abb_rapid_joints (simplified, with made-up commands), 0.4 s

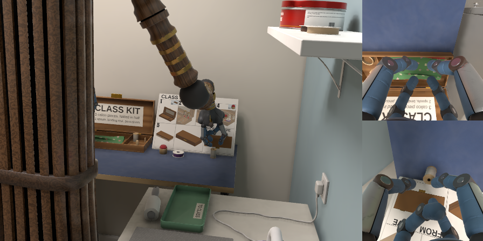R joints 69 29 -79 83 16 -75 -46, 688 -447 89, 26 -17 -95, 56 83 0, 45, tips 0 -33 179, 37 0 178, -1 33 179, 26 0 113. L joints 72 34 -105 114 27 -96 4, 547 191 179, 14 1 -99, -77 63 -10, 34, tips 0 27 179, 27 0 179, 0 -27 179, -27 0 179. Torso joints 572. Base. Camera -1178 -740 673, 94 24 -25, 26 -97 4
T_ROB_R: MoveAbsJ [68.6,29.3,-78.9,82.7,16.2,-75.4,-46.1], v10, fine, tool0;
T_ROB_R: g_MoveTo 45.5;
T_ROB_R: Set_thumb [0.0,-32.6,178.5];
T_ROB_R: Set_index [37.2,0.1,178.5];
T_ROB_R: Set_middle [-0.6,32.5,179.3];
T_ROB_R: Set_ring [25.9,-0.1,113.2];
T_ROB_L: MoveAbsJ [72.0,33.9,-105.5,113.9,27.2,-96.2,4.1], v10, fine, tool0;
T_ROB_L: g_MoveTo 34.4;
T_ROB_L: Set_thumb [0.0,26.9,178.7];
T_ROB_L: Set_index [26.9,0.2,178.7];
T_ROB_L: Set_middle [0.0,-27.1,178.8];
T_ROB_L: Set_ring [-27.1,-0.1,178.8];
Set_torso [571.6];
Set_base [0.0,0.0,0.0];

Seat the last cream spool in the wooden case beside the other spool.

T_ROB_R: MoveAbsJ [69.6,27.2,-80.0,80.3,14.4,-72.3,-46.5], v100, fine, tool0;
T_ROB_R: Set_thumb [0.0,-32.5,178.6];
T_ROB_R: Set_index [37.3,0.1,178.4];
T_ROB_R: Set_middle [-0.6,32.6,179.3];
T_ROB_R: Set_ring [25.8,-0.1,113.2];
T_ROB_L: g_MoveTo 34.2;
T_ROB_L: Set_thumb [0.0,26.8,178.7];
T_ROB_L: Set_index [26.8,0.2,178.7];
T_ROB_L: Set_middle [0.0,-27.0,178.8];
T_ROB_L: Set_ring [-27.8,-0.1,178.8];
